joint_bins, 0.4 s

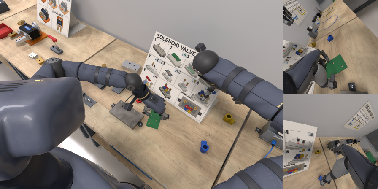R joints 114 42 -108 106 -106 103 -61, 543 -255 252, 0 0 -100, 50 -87 0, 96, tips 15 -12 123, 21 106 124, 4 106 125, -13 107 122, -28 104 102. L joints 77 27 -92 102 84 -48 -11, 458 -38 76, -1 1 -100, -12 99 1, 31, tips 16 -15 108, 16 -78 109, 6 -45 64, -10 -43 56, -22 -42 51. Torso joints 755. Base. Camera 62 -182 799, 54 28 -79, 43 -90 -3

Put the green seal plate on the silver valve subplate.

128 128 128 128 128 128 128 255 128 128 128 128 128 128 128 128 128 128 128 128 128 128 128 130 133 138 113 186 101 33 42 128 128 128 128 128 128 128 128 128 128 128 128 128 128 128 127 128 128 128
